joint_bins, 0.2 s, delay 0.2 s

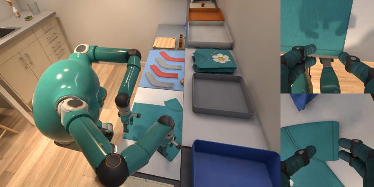R joints 95 88 -82 112 -94 70 12, 480 -336 68, 8 -3 -100, -80 -59 -5, 36, tips 0 -27 145, 12 26 146, -12 26 146. L joints 120 8 -86 98 -89 78 6, 287 -165 78, 0 0 -100, -32 -95 0, 36, tips 0 28 145, 12 -26 146, -12 -26 146. Torso joints 400. Base. Camera 334 -692 877, 6 70 -71, 99 -15 -7

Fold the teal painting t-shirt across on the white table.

126 128 128 126 129 125 126 74 128 128 128 128 128 128 128 128 128 126 124 126 127 124 125 128 74 128 128 128 128 128 128 128 128 128 128 128 128 128
